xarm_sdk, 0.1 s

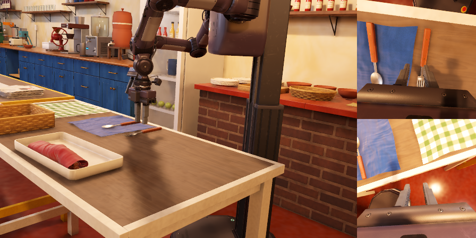R 469 -264 101, 34 24 -91, 45 -89 -7, 30. L 408 95 49, 1 0 -100, -65 76 -1, 32. Base. Camera 405 1418 362, -10 -97 -22, -99 9 5
right.set_servo_cartesian([469.0, -263.7, 101.2, -175.5, -24.6, 24.8])
right.set_gripper_position(230)
left.set_servo_cartesian([407.9, 94.7, 48.8, -179.6, 0.1, -139.2])
left.set_gripper_position(246)
base.move(0.0, 0.0, 0.0)

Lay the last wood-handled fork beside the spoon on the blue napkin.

right.set_servo_cartesian([469.2, -263.7, 101.1, -175.5, -24.6, 24.8])
left.set_servo_cartesian([396.6, 107.7, 41.5, -180.0, -0.2, -138.9])
base.move(0.1, -0.1, 0.0)
